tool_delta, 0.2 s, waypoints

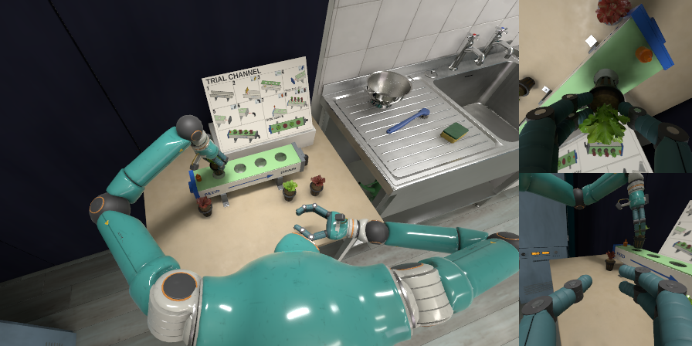R 113 777 371, -97 6 22, 21 -14 97, 34, tips 0 -26 145, 12 25 146, -12 25 147. L -177 730 579, 12 96 25, -90 0 44, 31, tips 0 25 145, 12 -24 147, -12 -23 146. Base. Camera 933, -2 81 59, 100 2 0

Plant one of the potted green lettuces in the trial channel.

R500500500500500500499t500500499i500499500m500500500 L506501514500499499485t500497499i500503499m500503499 B500500500
